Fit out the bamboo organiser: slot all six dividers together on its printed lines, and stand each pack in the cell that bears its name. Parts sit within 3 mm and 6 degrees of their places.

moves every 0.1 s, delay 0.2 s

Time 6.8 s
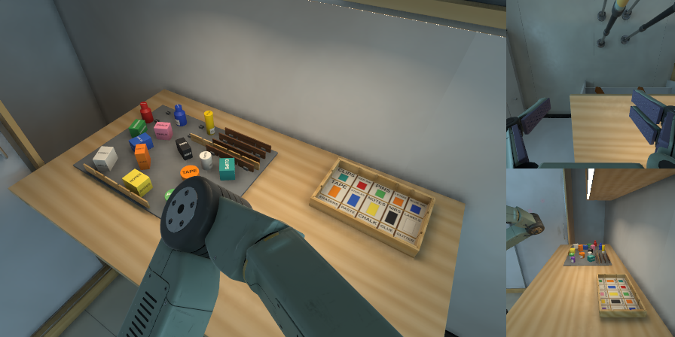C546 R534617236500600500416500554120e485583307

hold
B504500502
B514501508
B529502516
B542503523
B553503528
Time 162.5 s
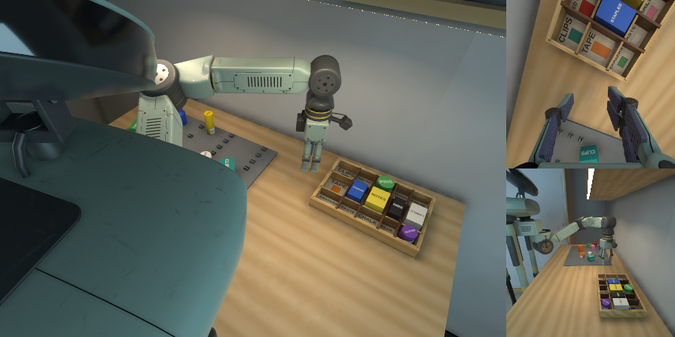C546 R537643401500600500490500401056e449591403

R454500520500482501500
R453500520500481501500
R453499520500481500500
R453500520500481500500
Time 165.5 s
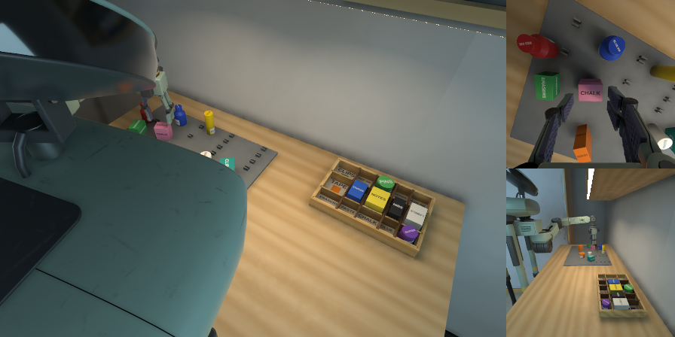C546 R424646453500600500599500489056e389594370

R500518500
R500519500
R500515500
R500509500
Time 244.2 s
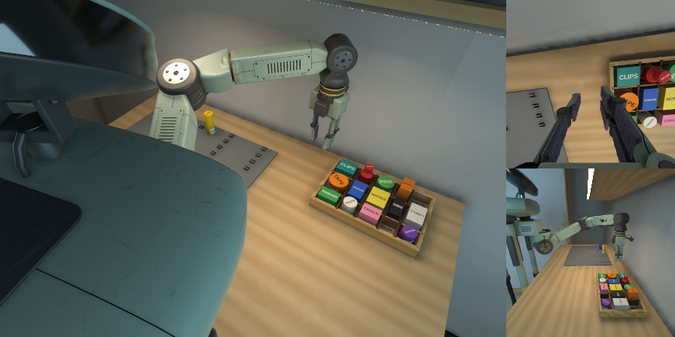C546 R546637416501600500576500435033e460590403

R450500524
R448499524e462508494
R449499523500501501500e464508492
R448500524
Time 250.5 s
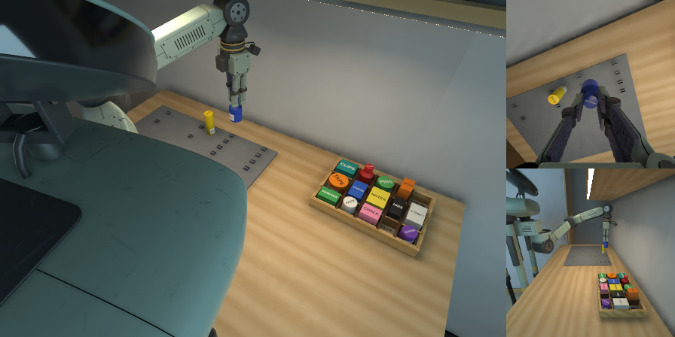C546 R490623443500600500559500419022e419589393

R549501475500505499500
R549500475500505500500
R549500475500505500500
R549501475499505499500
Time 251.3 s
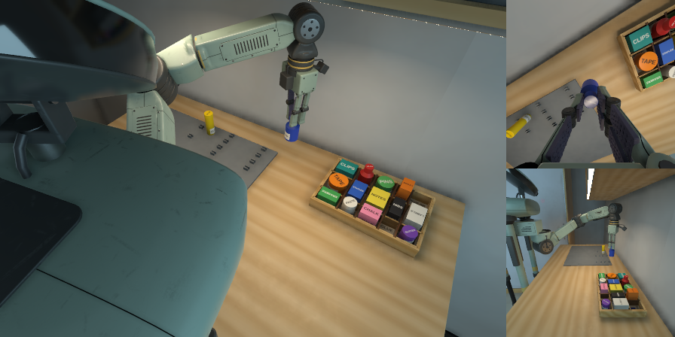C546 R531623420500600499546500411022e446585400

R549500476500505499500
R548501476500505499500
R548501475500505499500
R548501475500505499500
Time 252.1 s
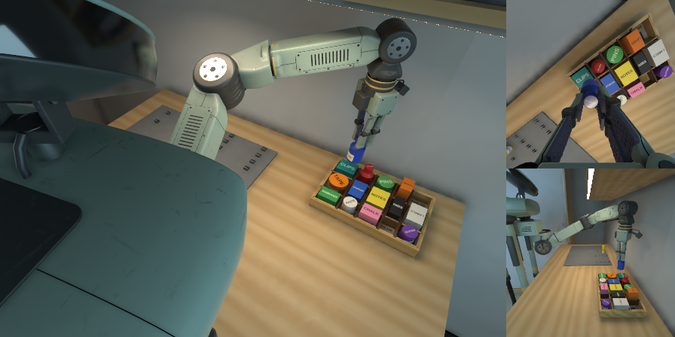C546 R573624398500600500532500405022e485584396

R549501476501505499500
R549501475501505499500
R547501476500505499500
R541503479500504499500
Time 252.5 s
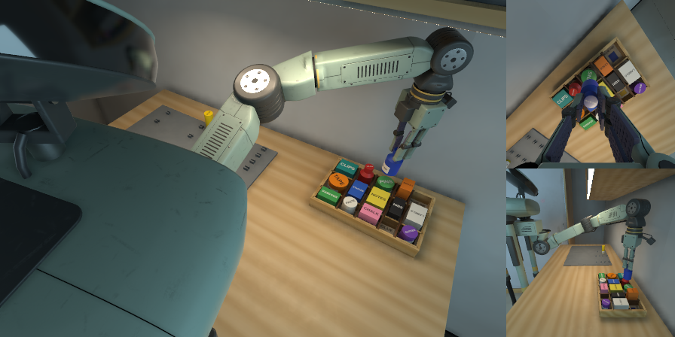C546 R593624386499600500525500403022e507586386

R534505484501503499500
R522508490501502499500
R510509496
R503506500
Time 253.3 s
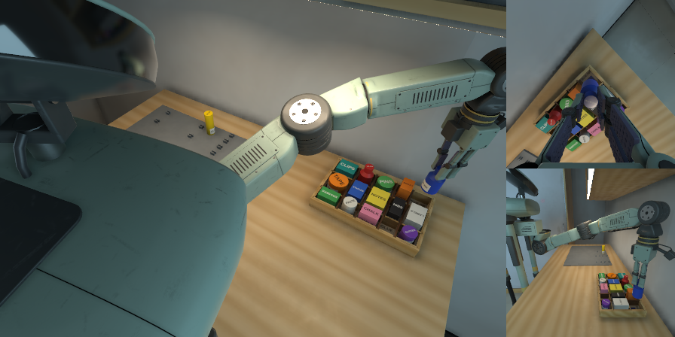C546 R614628375500600500518500402022e527591369

R500508501
R500516501
R500521501
R500522501
R500522501
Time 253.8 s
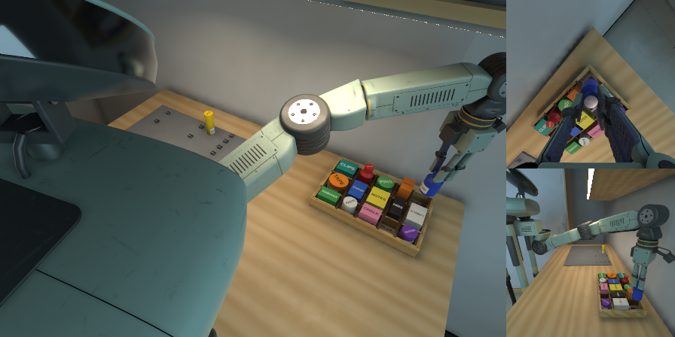C546 R614631376500600500518500402022e526593370

R501519501
R500517500
R500517499
R500515500
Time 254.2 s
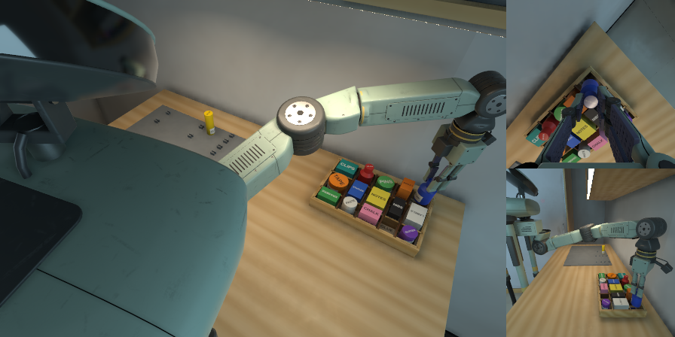C546 R614640376500600500518500402022e525596374

R500511500
R500507500
R500505500
hold
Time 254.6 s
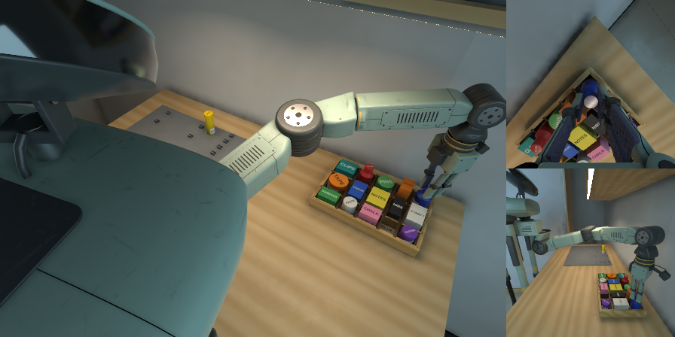C546 R614647376500600500518500402022e524599376

hold
hold
R500500500500501500510
R500500500500501500506
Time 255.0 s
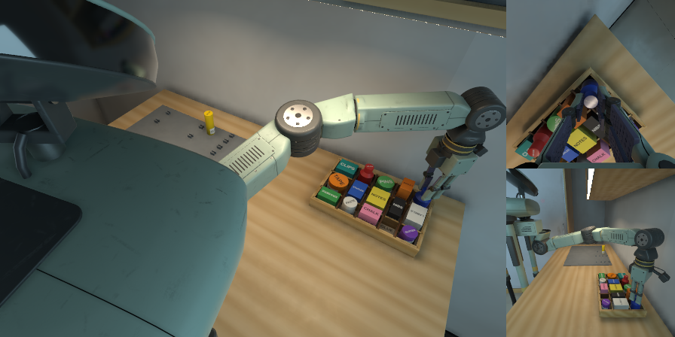C546 R614648376500600500518500402022e524600376

hold
hold
hold
hold
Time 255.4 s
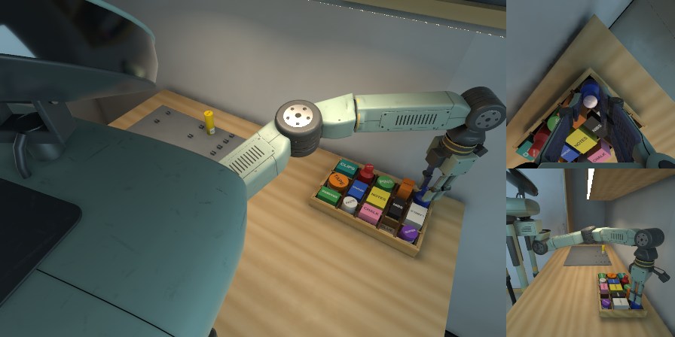C546 R614648376500600500517500402028e524600376

R499489500
R497479501
R488471506
R477470512500499500512
R464477519
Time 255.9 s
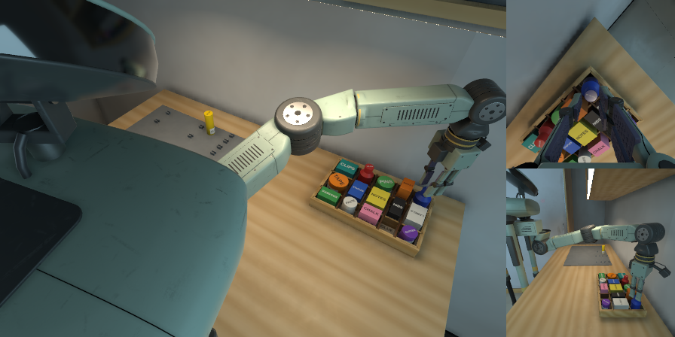C546 R613642376500600500518500402028e524598376

R455487523
R451496526
R450499526
R451500525
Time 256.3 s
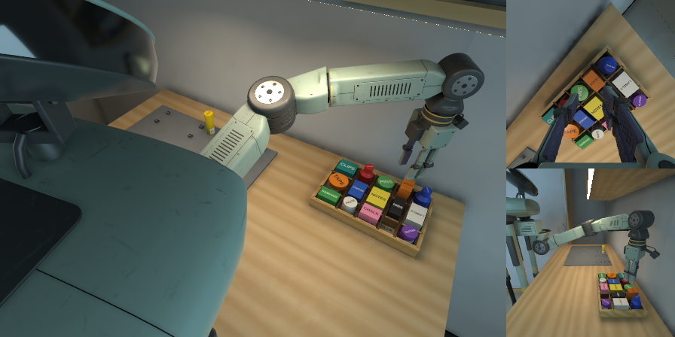C546 R597634385501600501518500402040e511591386

R451500525
R451500526
R449500527
R450500526499499501500
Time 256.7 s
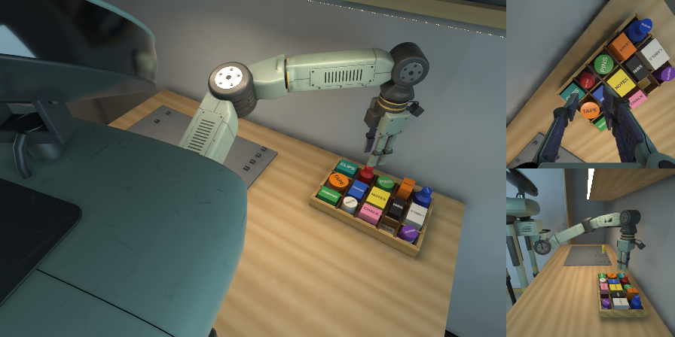C546 R576634396501600501518500402040e490589397

R450501526
R451501525
R450500526
R451500525
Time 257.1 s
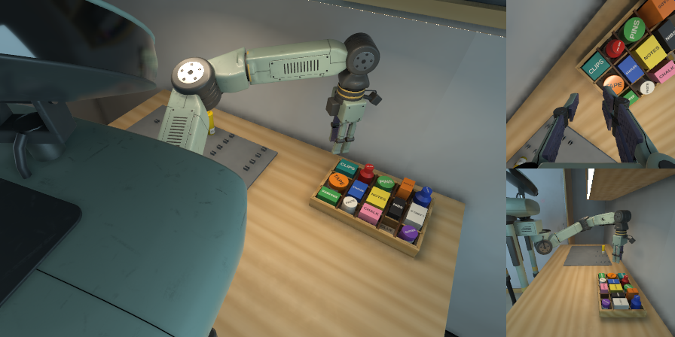C546 R555634408500600500519500402040e469589402

R450500526
R450500526e459507497
R451500525500499500500e461508496
R450501526
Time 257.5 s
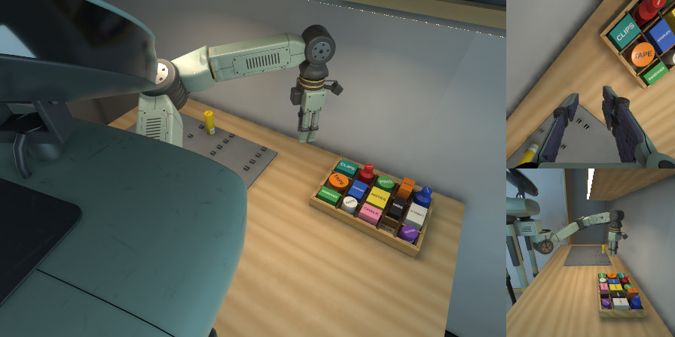C546 R534634420500600500519500402040e449590403

R451500525
R450500526
R452500525
R452500525500499501500
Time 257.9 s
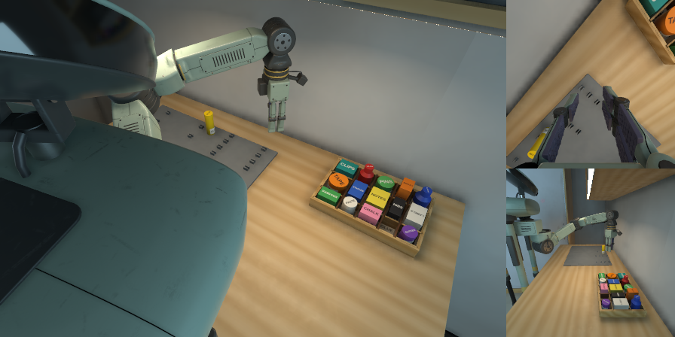C546 R513634431501600500520500402040e432593401

R451500525
R450500526
R450500526
R451500525
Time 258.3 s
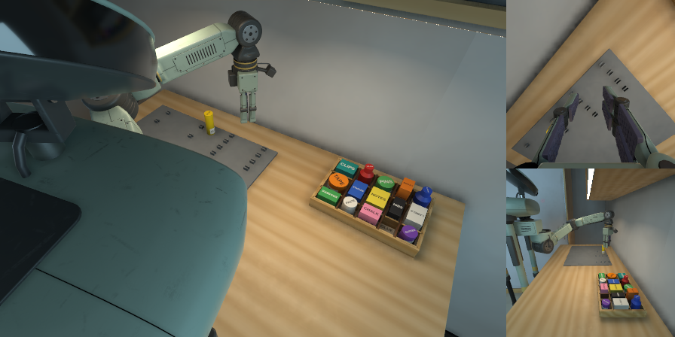C546 R493634442500600500521500402040e420595396

R451500525e485497489
R457502522e488492488
R464504518e491495492
R477507512
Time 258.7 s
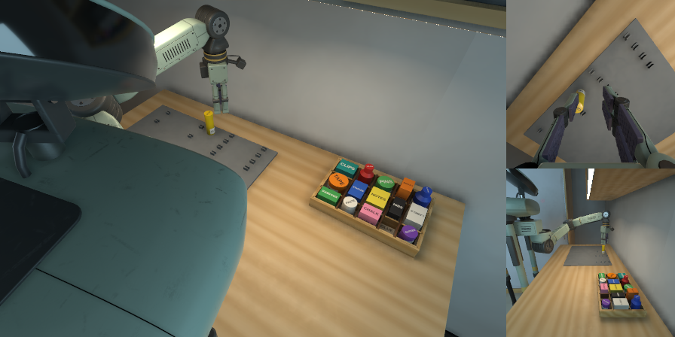C546 R472634454500600499521499402040e412597392

R489509506
R497507502
hold
hold
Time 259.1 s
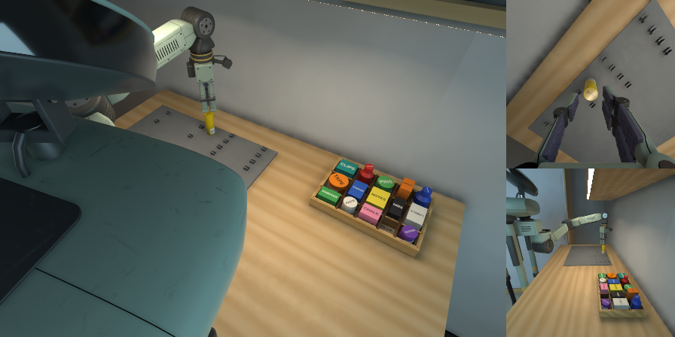C546 R464637458500600500521500402040e409596390

hold
hold
R499507500500499500500
R499515499
R499522500
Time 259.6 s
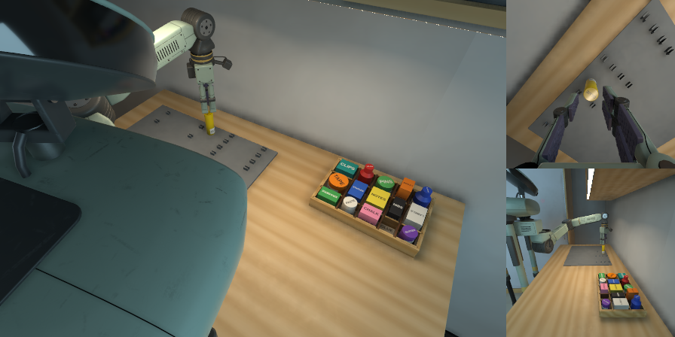C546 R464637458500600500521500402040e409597390

R500524500
R500520500
R500513500
hold
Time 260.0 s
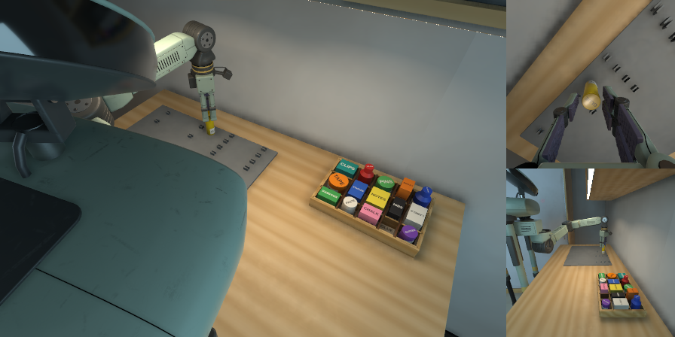C546 R464647458500600500522500402040e407600390

hold
R500500500500500500480
hold
hold
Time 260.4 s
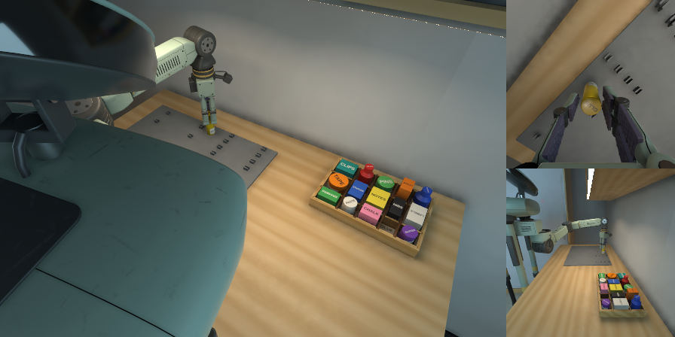C546 R464649458500600500522500402040e406602390

hold
hold
hold
hold
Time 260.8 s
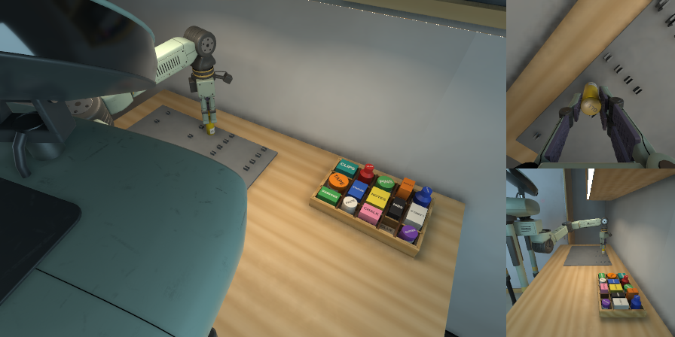C546 R464649458500600500522500402028e406602390

R500500500500500500490
hold
hold
hold
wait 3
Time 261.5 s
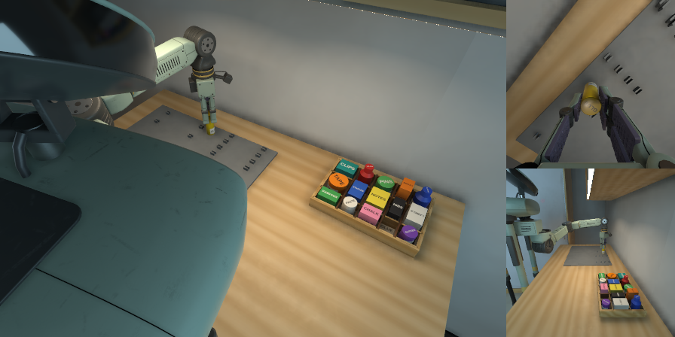C546 R464649458500600500522500402027e406602390

hold
R501490499
R504480497
R514473489
R525475480
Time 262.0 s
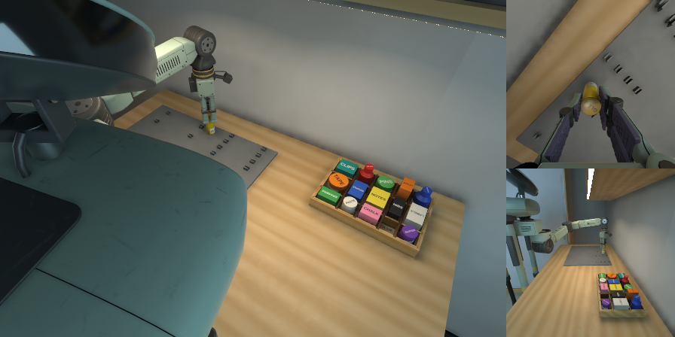C546 R464648458500600500522500402027e406601390

R535482473
R540491469
R543496467
R544497466
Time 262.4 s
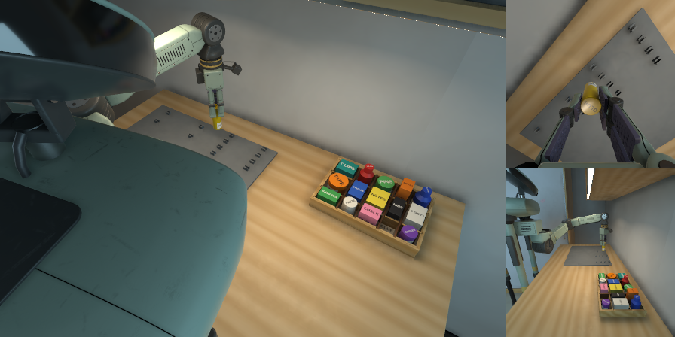C546 R473637450500600500522500402027e409595390

R544497466500501499500
R544497466
R543497466
R543497466499500500500
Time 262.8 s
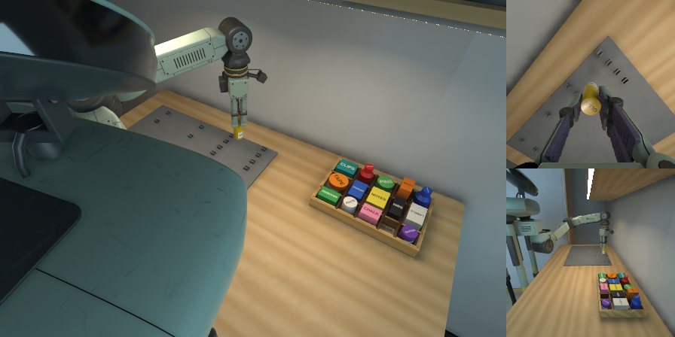C546 R491636435500600501521501402027e414592392

R543497467
R543497467
R544497466500501499500
R544497466e534500512
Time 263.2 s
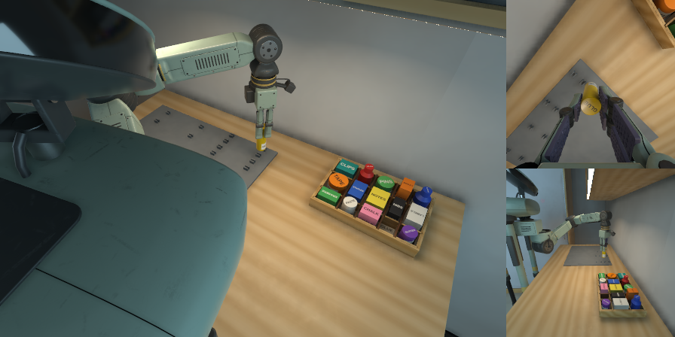C546 R509635421499600500521500402027e424588395

R544497466e538507515
R542498467e539503512
R543497466499501500500e541494506
R543497467e542493503
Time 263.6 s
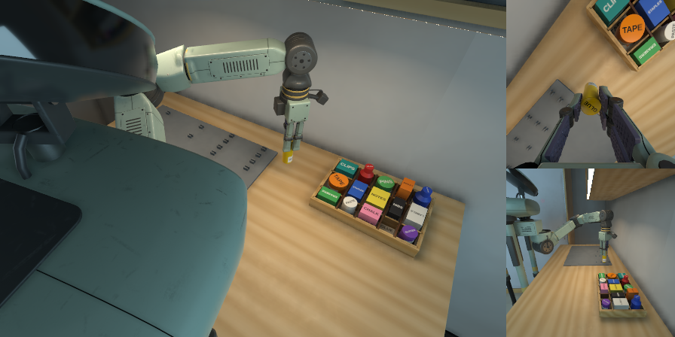C546 R527634406500600501520501402027e438587400

R544497466e547507507
R543498467e547508505
R544498466e547501499
R543497467
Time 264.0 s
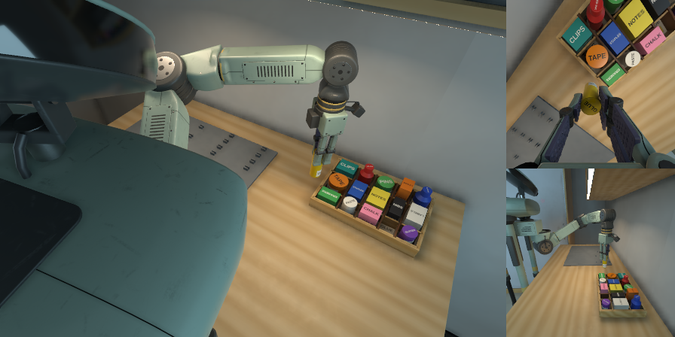C546 R545632391499600500519500402027e457586402

R542497467
R543497467500501499500
R543497466
R542497467
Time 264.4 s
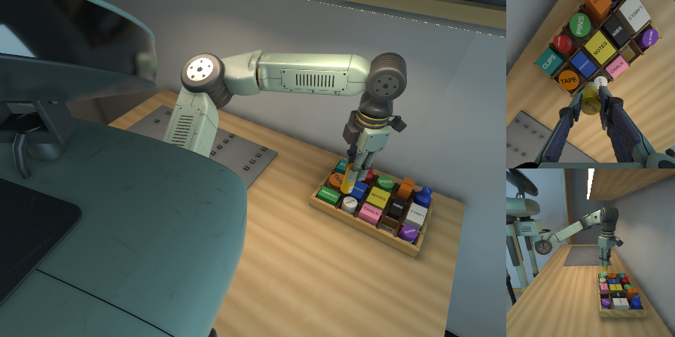C546 R564631376499600500519500402027e478585399

R537500471
R531503476
R520506485
R509509493
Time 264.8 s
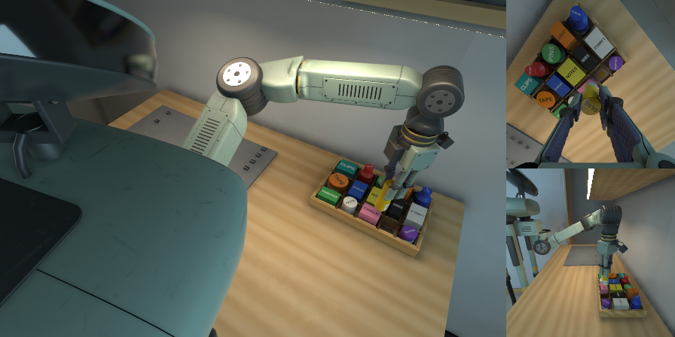C546 R581630361499600500519500402027e497584391

R503506499
hold
R500500500
hold
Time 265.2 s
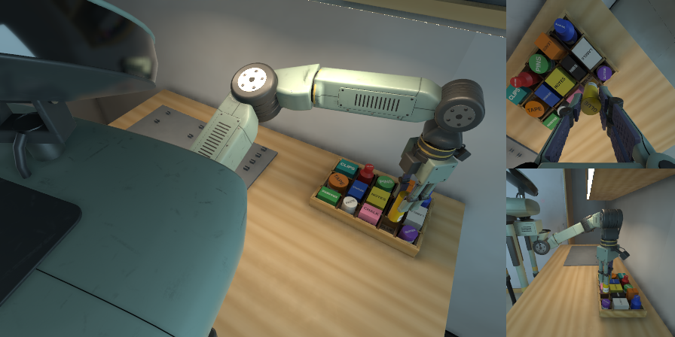C546 R586633357500600500519500402027e503585388

hold
hold
R500507500
R499515499
R499520499
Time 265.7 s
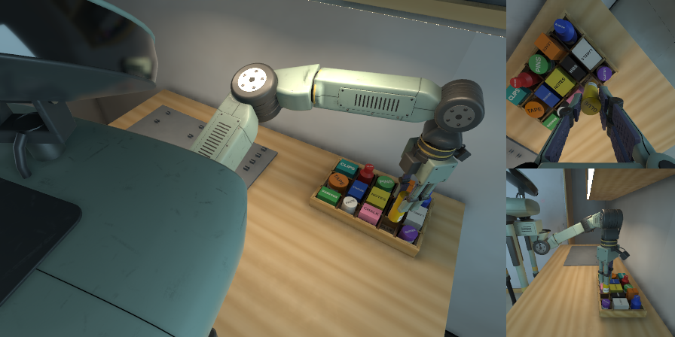C546 R586633357500600500519500402027e503586388

R500520500
R500519500
R500517500
R500515500
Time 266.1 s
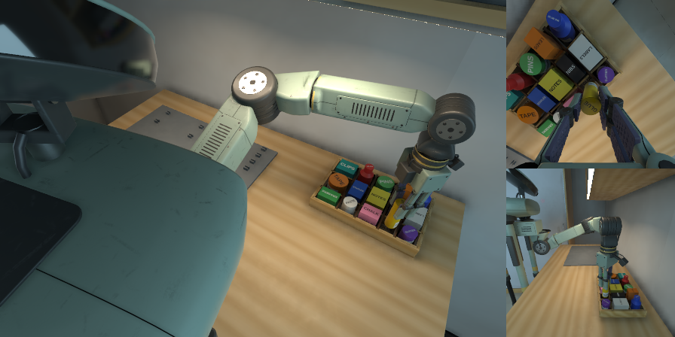C546 R586641356500600500519500402027e503589390

R500513500500501500500
R500509500
R500505500
hold
